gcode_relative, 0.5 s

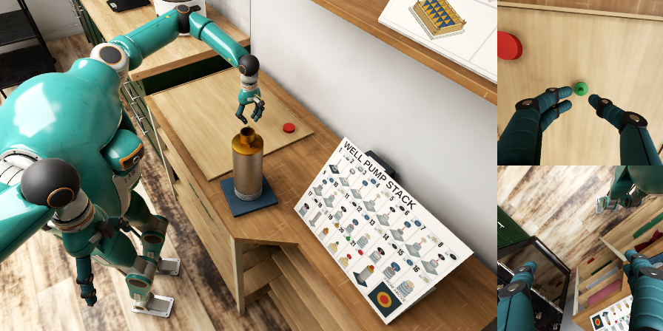R 254 -360 1135, 0 -1 -100, 0 100 -1, 126, tips 0 -75 146, 12 74 147, -12 74 147. L 458 369 883, 1 0 -100, -78 -63 -1, 24, tips 0 21 145, 12 -19 146, -12 -20 146. Base. Camera 558 -613 1730, -7 66 -75, 99 10 -1

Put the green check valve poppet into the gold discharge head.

T2 G91 G1 X-5.6 Y2.6 Z-14.8 A0.0 B0.0 C0.0 S24.0
